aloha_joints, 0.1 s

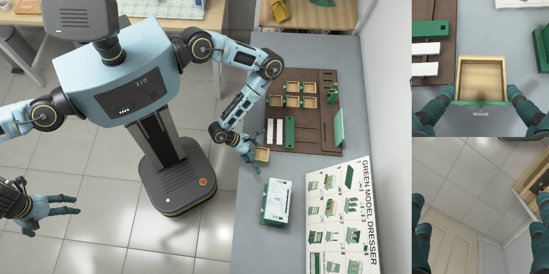R joints 46 102 -26 131 -70 99 125, 315 -355 438, 0 0 -100, 0 100 0, 112, tips 19 -66 131, 19 66 131, -19 66 131, -19 -66 131. L joints 31 59 -96 116 -6 -95 -132, 328 350 88, 47 61 -64, 79 -61 -1, 112, tips 19 92 115, 19 -92 115, -19 -34 132, -19 36 133. Torso joints 863. Base. Camera 673 15 1261, -40 13 -91, 46 88 -7
[0.536, 1.022, -1.674, 2.018, -0.113, -1.658, -2.309, 1.00, 0.019, 0.092, 0.115, 0.019, -0.092, 0.115, -0.019, -0.034, 0.132, -0.019, 0.036, 0.133, 0.794, 1.786, -0.455, 2.291, -1.223, 1.728, 2.190, 1.00, 0.019, -0.066, 0.131, 0.019, 0.066, 0.131, -0.019, 0.066, 0.131, -0.019, -0.066, 0.131, 0.863, 0.000, 0.000, 0.000]

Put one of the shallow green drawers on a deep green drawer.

[0.599, 0.845, -1.618, 1.901, -0.041, -1.695, -2.396, 1.00, 0.019, 0.091, 0.116, 0.019, -0.092, 0.115, -0.019, -0.018, 0.130, -0.019, 0.020, 0.131, 0.795, 1.789, -0.457, 2.291, -1.221, 1.727, 2.188, 1.00, 0.019, -0.066, 0.131, 0.019, 0.066, 0.131, -0.019, 0.066, 0.131, -0.019, -0.066, 0.131, 0.863, 0.000, 0.000, 0.000]
